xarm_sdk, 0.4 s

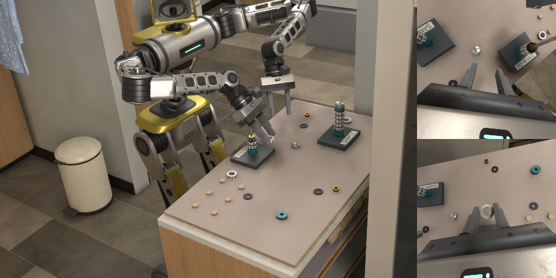R 508 -85 137, 61 14 -78, 23 -97 0, 31. L 424 78 116, 38 -32 -87, -65 -76 0, 42. Base. Camera 1522 -1225 1080, -64 56 -52, 71 70 -10
right.set_servo_cartesian([508.2, -84.7, 137.2, 179.8, -38.5, 13.4])
right.set_gripper_position(236)
left.set_servo_cartesian([423.5, 78.5, 116.1, 179.8, -30.0, -40.1])
left.set_gripper_position(328)
base.move(0.0, 0.0, 0.0)

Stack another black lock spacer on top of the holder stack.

right.set_servo_cartesian([453.6, -72.5, 174.1, 179.8, -38.1, -4.0])
right.set_gripper_position(0)
left.set_servo_cartesian([433.6, 158.5, 81.0, 180.0, -29.8, -40.1])
base.move(-0.2, 0.1, 0.0)
